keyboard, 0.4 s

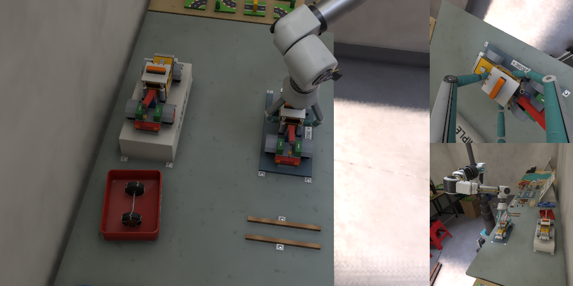R 217 954 836, 4 93 37, -12 37 -92, 56, tips 0 -32 198, 32 16 198, -31 17 198. Camera 1016, 3 79 61, 100 -3 0

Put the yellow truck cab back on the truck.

> f3 x18 thumb 0 8 -5 index 7 -8 2 middle -7 -7 2
